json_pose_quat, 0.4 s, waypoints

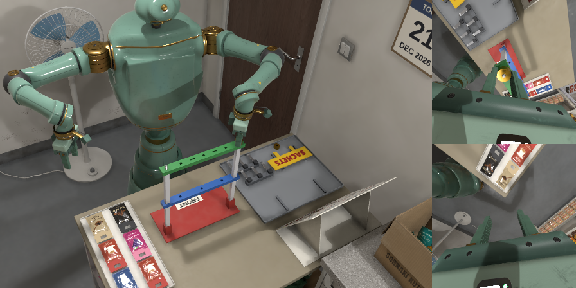R 398 -410 352, 1 0 -100, 87 -49 0, 55. L 520 176 399, 0 0 -100, 85 -53 0, 28. Base. Camera 1577 -382 1543, -65 29 -70, 34 94 7
{"right": {"position": [0.398, -0.410, 0.352], "rotation": [0.001, 0.865, 0.503, 0.003], "gripper": 0.055}, "left": {"position": [0.520, 0.176, 0.399], "rotation": [0.002, 0.874, 0.485, -0.001], "gripper": 0.028}, "base": [0.000, 0.000, 0.000]}

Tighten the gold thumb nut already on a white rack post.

{"right": {"position": [0.399, -0.411, 0.352]}, "left": {"position": [0.520, 0.176, 0.400], "rotation": [-0.001, 0.940, 0.340, 0.002], "gripper": 0.026}}
